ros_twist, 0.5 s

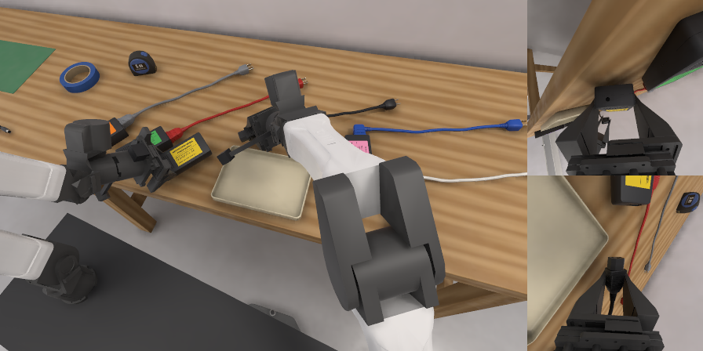R 502 151 65, 44 54 -72, 44 57 70, 29. L 357 317 30, 75 -26 -60, 50 82 28, 58. Camera 139 -106 618, 42 28 -86, 43 -90 -9

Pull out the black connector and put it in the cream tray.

right_twist: {linear: {x: -0.160, y: -0.094, z: -0.037}, angular: {x: -0.52, y: 0.39, z: 0.18}}
right_gripper: {position: 0.019}
left_twist: {linear: {x: -0.022, y: -0.034, z: -0.014}, angular: {x: -0.33, y: 0.34, z: 0.30}}
left_gripper: {position: 0.047}
